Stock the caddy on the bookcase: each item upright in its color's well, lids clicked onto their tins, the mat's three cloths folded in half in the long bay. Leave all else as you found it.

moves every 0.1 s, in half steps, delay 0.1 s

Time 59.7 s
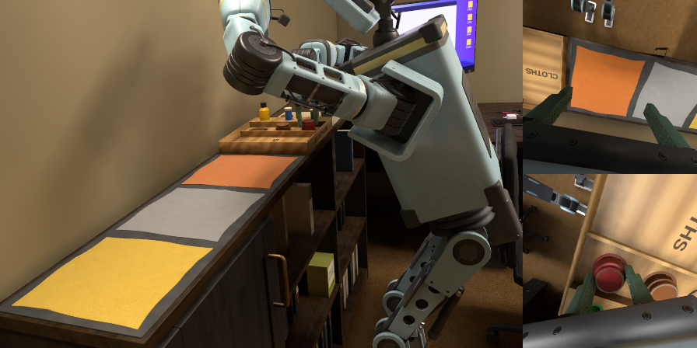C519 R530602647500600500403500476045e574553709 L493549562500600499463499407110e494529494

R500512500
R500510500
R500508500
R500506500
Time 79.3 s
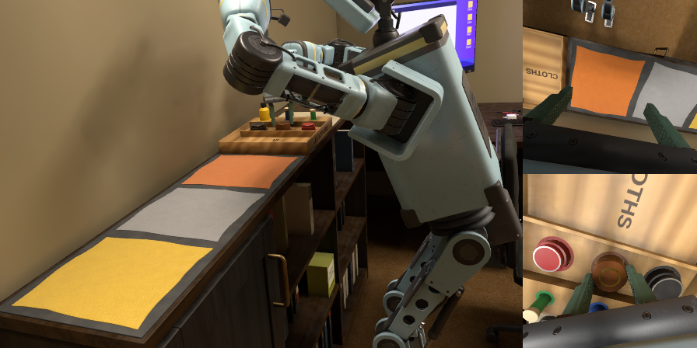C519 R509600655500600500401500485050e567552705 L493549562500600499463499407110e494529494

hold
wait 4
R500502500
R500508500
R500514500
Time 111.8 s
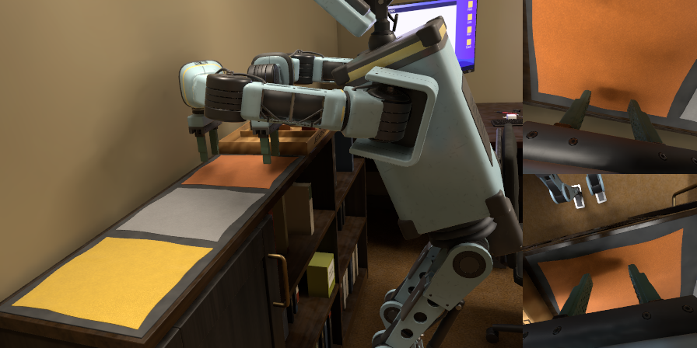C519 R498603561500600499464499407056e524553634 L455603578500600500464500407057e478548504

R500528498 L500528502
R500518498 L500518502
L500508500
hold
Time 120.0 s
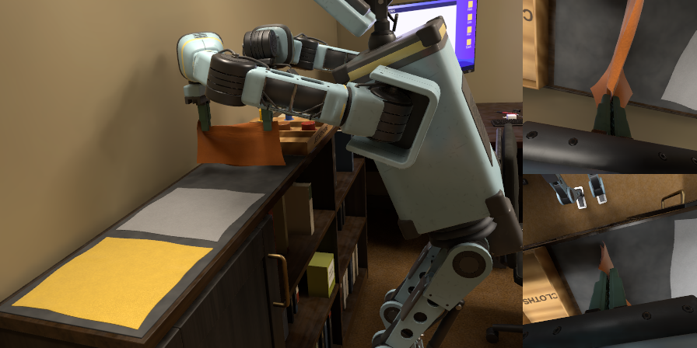C519 R498577561500600500464500407002e528537631 L455578579500600501464501407002e482536507

R512458537508500497500e522450518 L512456537508500497500e505486528
R516470550510500497500e521460528 L516472550510500497500e504488534
R521486558511500495500e522464534 L521488560512500497500e506496536
R521496562513502494500e523470538 L521496562514500496500
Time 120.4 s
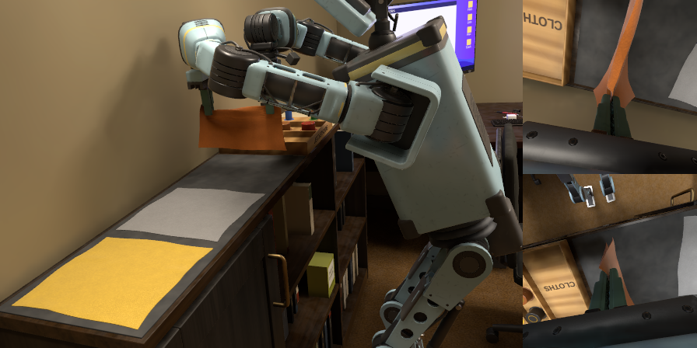C519 R502570571503600507464507407002e533527636 L459571589503600507464508407002e483534514

R523502562513500494500e519482540 L521502562513500494500
R523504562513500494500e521480538 L521504562513500494500
R522504564513500494500e526472535 L521504562513500494500
R524502564513500494500e524478535 L524504564514500496500
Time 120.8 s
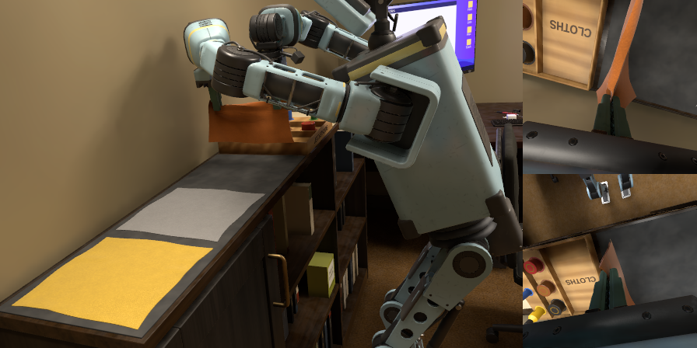C519 R507571585506598516465518408002e538522644 L464572602507598517465518408002e484536521

R523502562513500494500e522486536 L524504564514500496500
R523502562513500494500e528476529 L524502564514500496500
R521502562511500495500e530476531 L521504562513500494500
R523502562511500495500e526486535 L521502562513500494500
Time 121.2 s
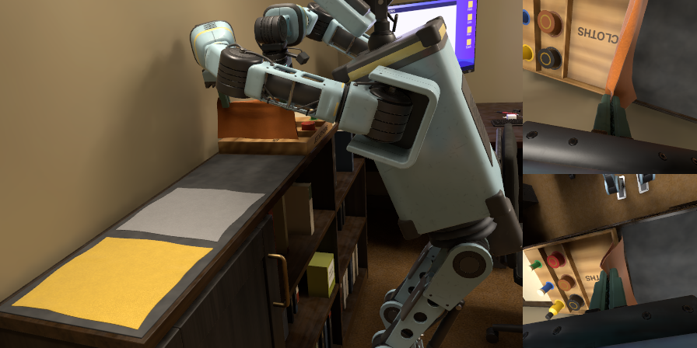C519 R512571598510596525465527410002e544518652 L469572615510596526465528410002e485538529

R523504562513500494500 L521504562511500495500
R521502562513500494500 L521502562512500497500
R521502562513500494500 L521502562514500496500
R523502562513500494500e530486529 L521502562514500496500
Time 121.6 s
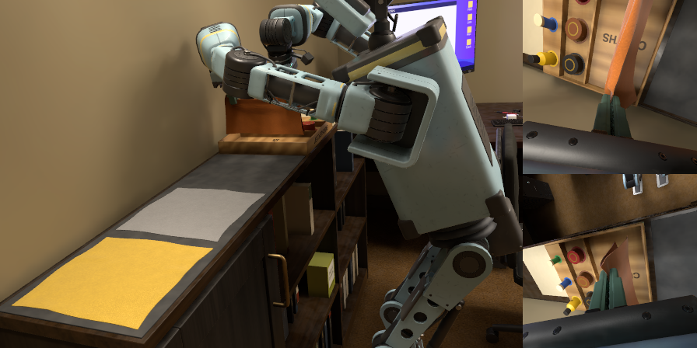C519 R517572611514593534467537413002e548518659 L474573629514593534466537413002e488540538

R523502562514500496500e537474522 L523502562514500496500
R523500560514500496500e533482524 L523502562514500496500
R521502556511500495500e525494525 L521502558513500494500
R518502552511500495500 L518504552511500495500
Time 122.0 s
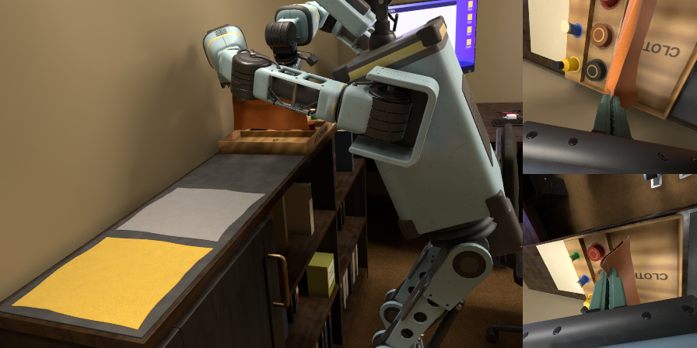C519 R522572624517589543468546417002e555514665 L479573642517589543468546417002e491543546

R515500539508500497500 L513502539508500497500
R511500525506500497500 L509500525506500499500
R505500511 L503498512
L500500504
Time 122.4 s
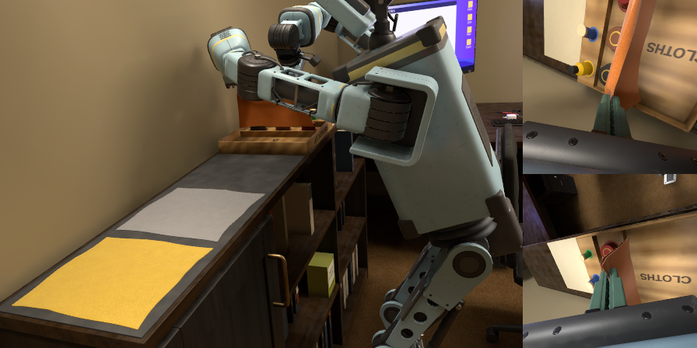C519 R524572631518587546469550419002e558515668 L482574648518587546468550419002e494544551

hold
hold
hold
hold
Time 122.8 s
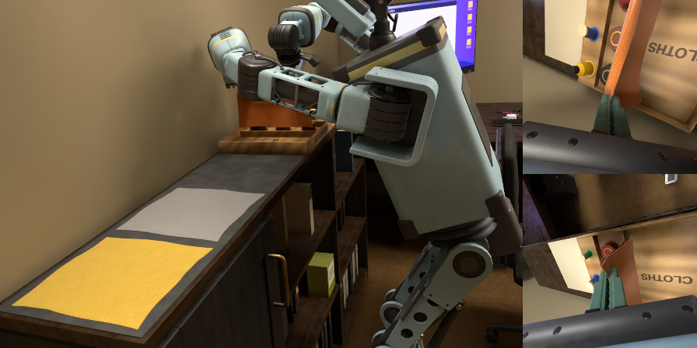C519 R524572630518587546469550419002e558515668 L482574648518587546468550419002e494544551

hold
hold
hold
hold
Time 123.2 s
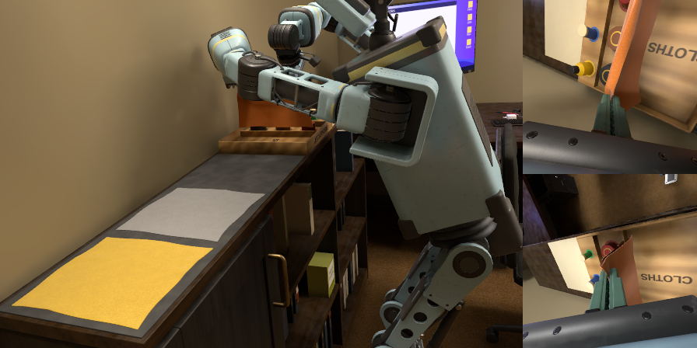C519 R524572630518587546469550419002e558515668 L481574648518587546468550419002e494544551

hold
hold
hold
hold
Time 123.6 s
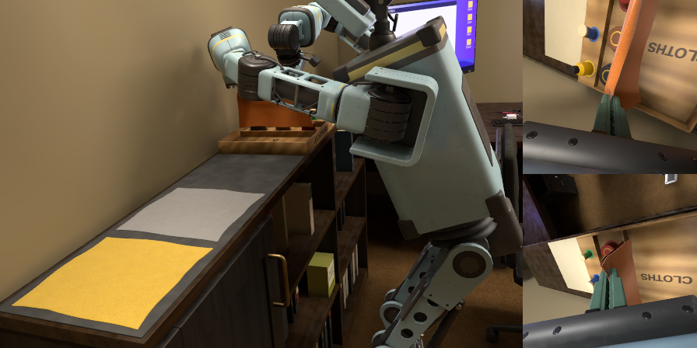C519 R524572630518587546469550419002e558515668 L481574648518587546468550419002e494544551

hold
hold
hold
hold
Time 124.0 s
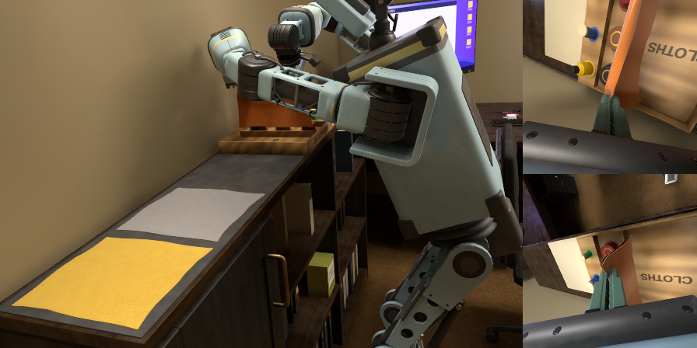C519 R524572630518587546469550419002e558515668 L481574648518587546468550419002e494544551

hold
hold
hold
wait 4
R500506502 L500504500
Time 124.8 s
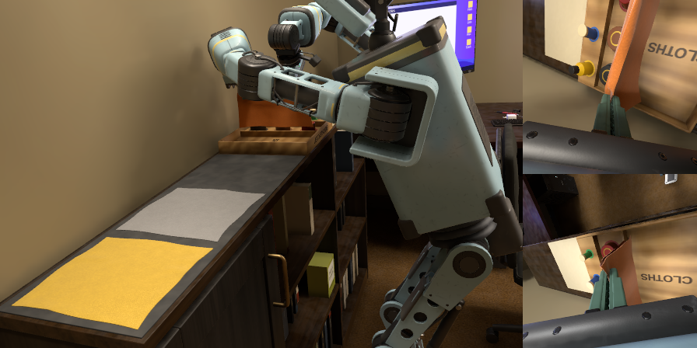C519 R524572630518587546469550419002e558515668 L481574648518587546468550419002e494544551

R500510504 L500510502
R503516506 L501518506
R503520508 L503522508
R503524508 L503524508502498500500
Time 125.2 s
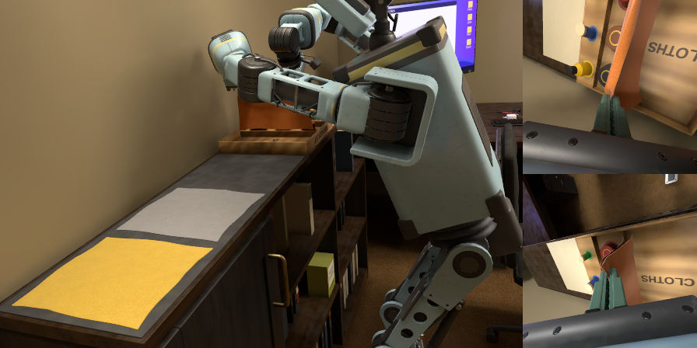C519 R525576632518587546469550419002e557516669 L482577649518587546469550419002e494546551

R503524508502500500500 L503522508
R503526506 L501524506
R502526502 L500526502e496506498
R500522496 L498524496
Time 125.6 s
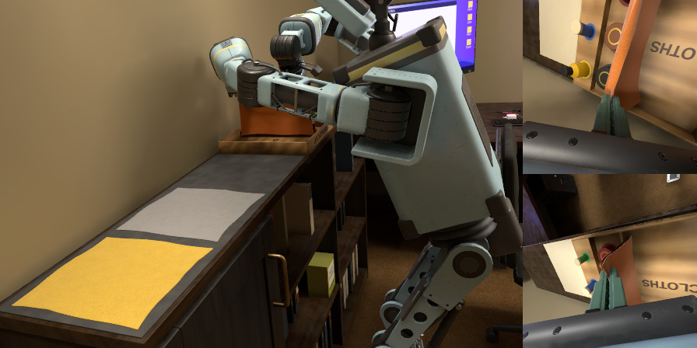C519 R525581633518586547469550419002e556519670 L482583650518586547469550419002e493549551

R495518489 L494518487
R492514481 L492514481
R491508477 L491508477
R491504475 L491506477
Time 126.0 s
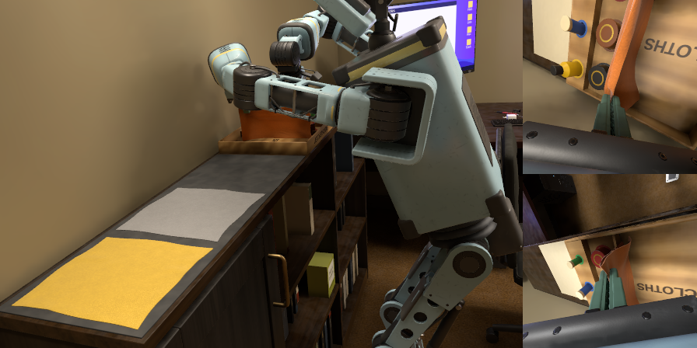C519 R524584629518586547469551419002e553520668 L481585646518586547469550419002e490550546

R491506475 L491504477
R491506477 L491506477
R493508477 L491508477
R493512479 L493510479
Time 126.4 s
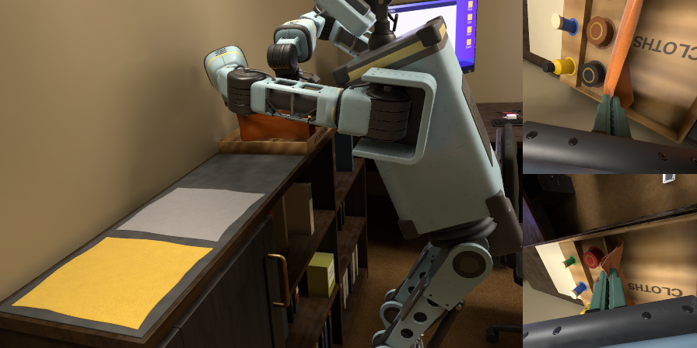C519 R522586624518586547469550419002e549520663 L479587641518586547469550419002e486551541

R492514481 L493512479
R492514481e488500481 L492516481
R494516481500500502500 L492518483
R494518483 L494518481
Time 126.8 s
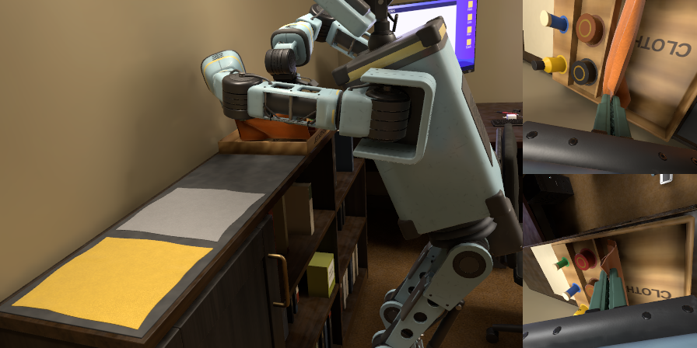C519 R520589620518586547469550419002e546521659 L477590637518586547469550419002e484553536

R494518483 L494518483
R494518483 L494518483e492502485
R494518483 L494518483
R494520485 L494518485500500500500
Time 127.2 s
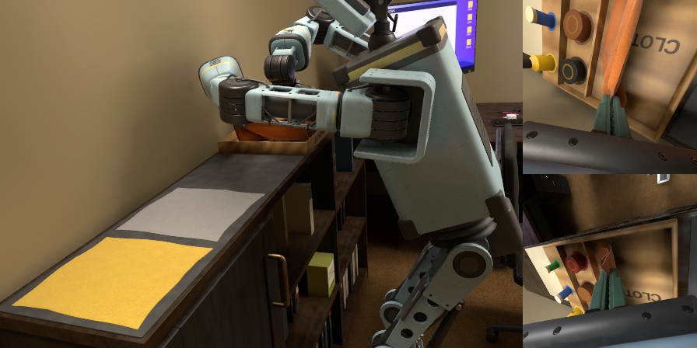C519 R519593616518587547469550419002e543523656 L476594633518586547469550419002e482554532

R494522485 L494522485
R494520487 L494520487
R494520487 L494520487
R494522487 L494522487
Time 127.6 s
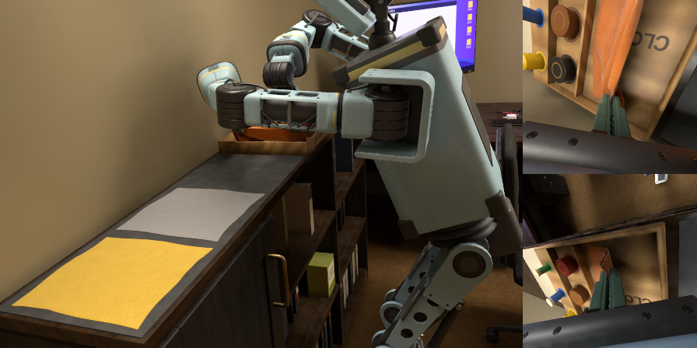C519 R518597613518586547469550419002e540525653 L475598630518586547469550419002e481557529

R496522486 L494522487
R497522488 L494522487
R495522489 L497522488
R495522491 L497522490
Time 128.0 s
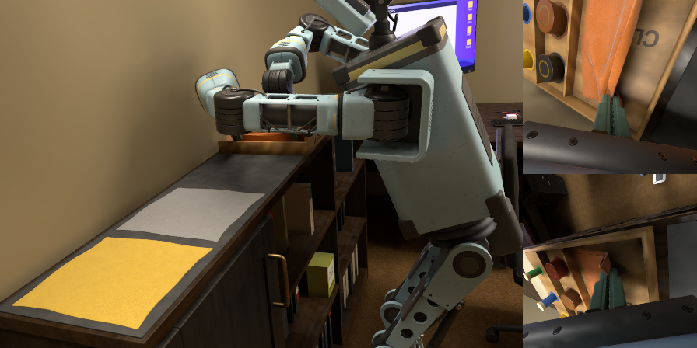C519 R516602610518587547469550419002e537528650 L474603627518586547469550419002e480560526

R497520492 L495520493
R499516494 L497516494
R500510496 L500510496
L500506498
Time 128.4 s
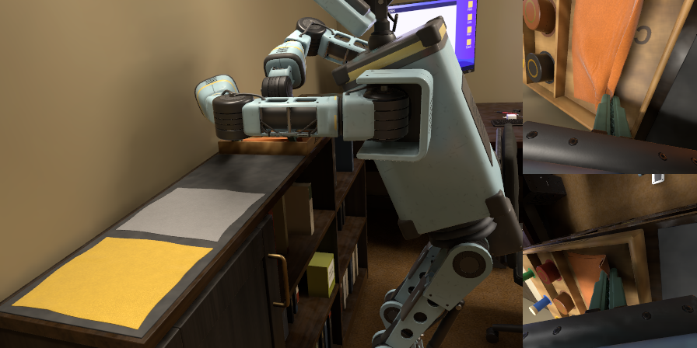C519 R516605609518587547469550419002e535530649 L473607626518586547469550419002e479562525

hold
R500500500
hold
R500498500 L500498502
R502492504 L501490506
R503482510502500498500 L503482510502500500500
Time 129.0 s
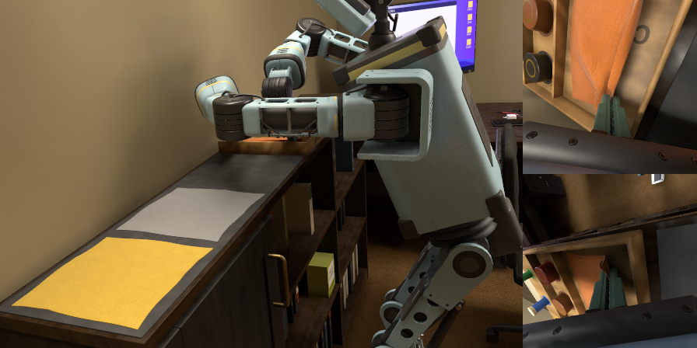C519 R516605609518587547469550419002e535530649 L473607626518586547469550419002e479562525

R506470517504500498500 L506470515504500500500
R509460521506500497500e519472508 L507460521506500497500e506478513
R511454523506500497500 L509454525506500497500
R511454523506500497500 L509454525506500499500
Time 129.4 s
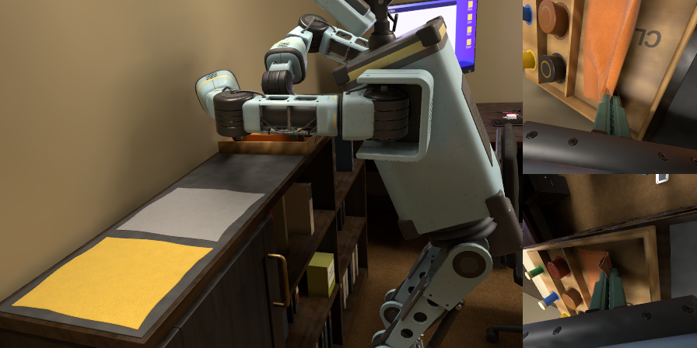C519 R517598613519585549469553421002e539525652 L474599630519585549470553421002e481558528

R511454523506500497500e525464505 L509456525506500499500
R509452523506500497500e532452500 L507454525506500497500
R511452523506500497500e530458498 L509452525506500497500
R511456525506500497500e527470507 L509454525506500497500
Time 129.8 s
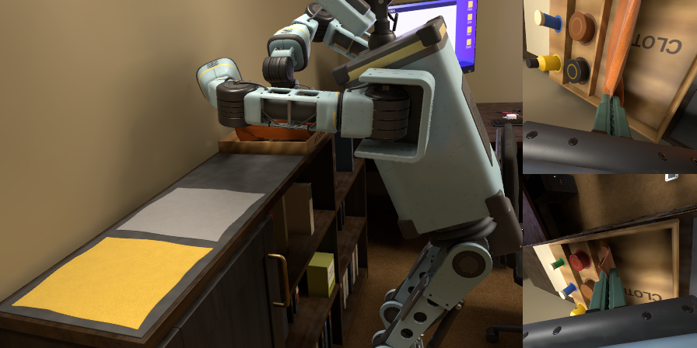C519 R520588618520583552470556423002e545517653 L476590635520583552470556423002e482554532

R511456527508500497500 L509454527506500499500
R511456529508502497500 L509454529508500499500
R511456527508502497500 L509458529508500497500
R511456529508500497500 L509458529508500497500
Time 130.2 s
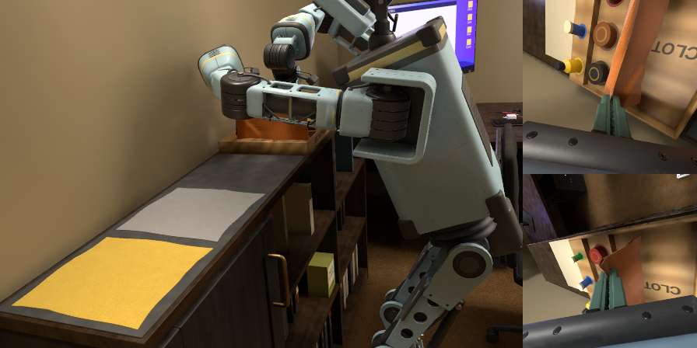C519 R522579624522580556471560426002e550512655 L479580641522580556471560425002e485551537

R512460533507500495500 L512462535508500497500
R515468539507500495500 L515468541508500497500
R517480544508500497500 L515480545508498499500
R518490548506500497500 L516490548506498499500
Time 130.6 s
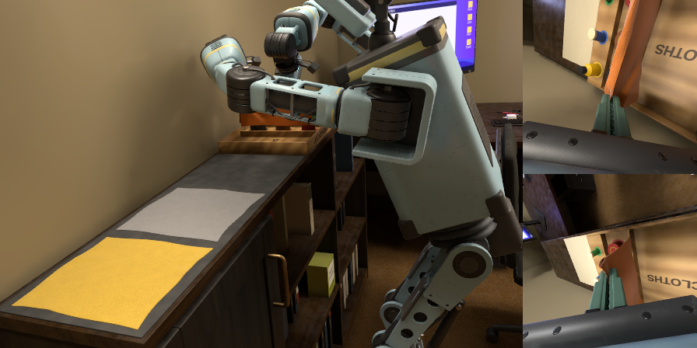C519 R525571631524576560473565429002e556510660 L482572649524576560472564429002e489549544

R518498550506500497500 L518498550506500499500
R520502550506500497500 L518502550506500499500
R518502546506500499500e525500527 L516504547506500497500e527498539
R517502540504500498500e525498523 L513502541506500497500
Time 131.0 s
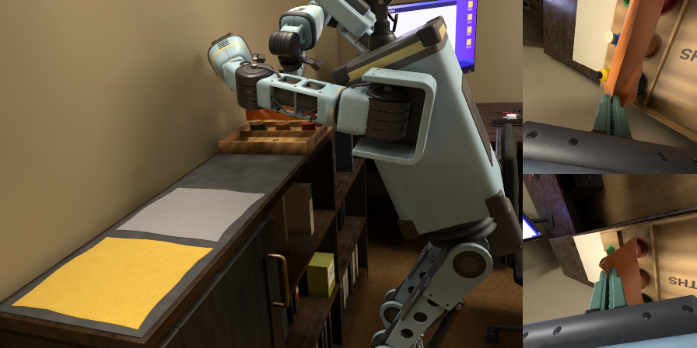C519 R529571642525573563474568431002e561511667 L486572659525574563473568431002e495549554

R514502531504500498500 L510500531
R508500519 L507502521
R503500510 L503502510502498500500
R500500502
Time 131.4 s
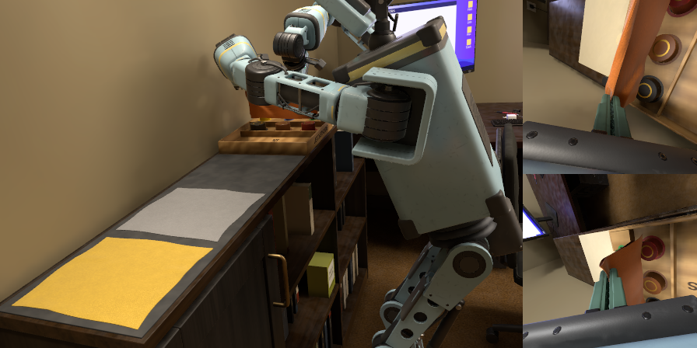C519 R531571648525572565475569433002e564511670 L488572665525572564474569432002e498549558

hold
L498500500
hold
hold
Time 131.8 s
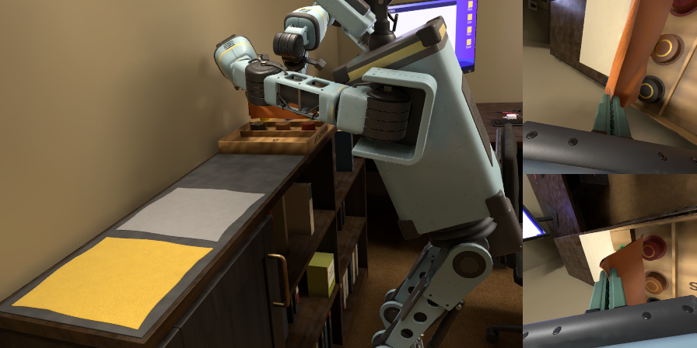C519 R531571648525572565475570433002e564511670 L488572665525572565474570433002e498549558

hold
hold
hold
hold
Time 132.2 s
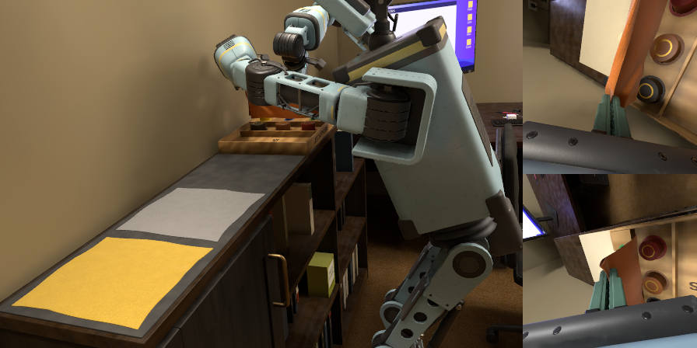C519 R531571648525572565475570433002e564511670 L488572665525572565474570433002e498549558

hold
hold
hold
hold
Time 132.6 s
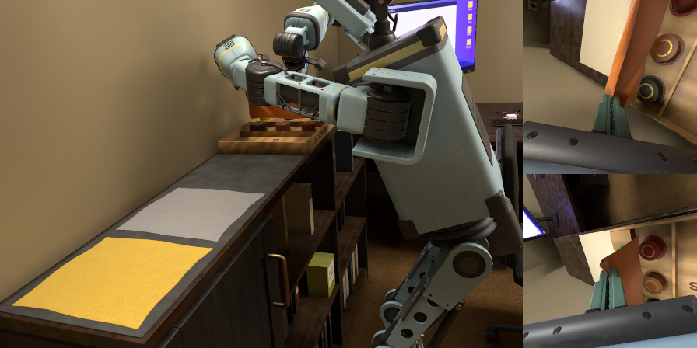C519 R531571648525572565475570433002e564511670 L488572665525572565474570433002e498549558

hold
hold
hold
hold
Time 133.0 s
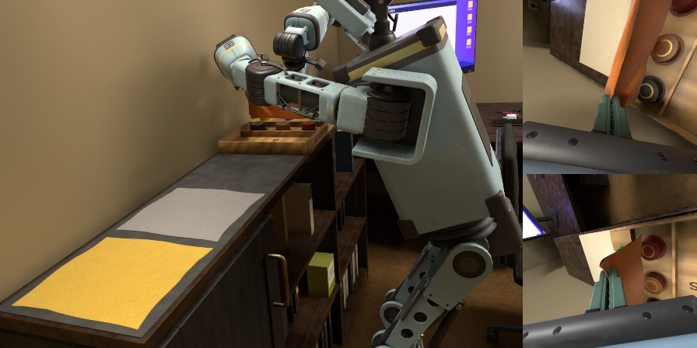C519 R531571648525572565475570433002e564511670 L488572665525572565474570433002e498549558

hold
hold
hold
hold
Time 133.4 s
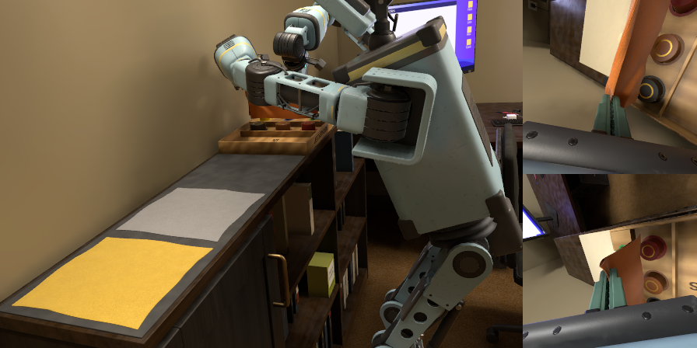C519 R531571648525572565475570433002e564511670 L488572665525572565474570433002e498549558

hold
hold
hold
hold
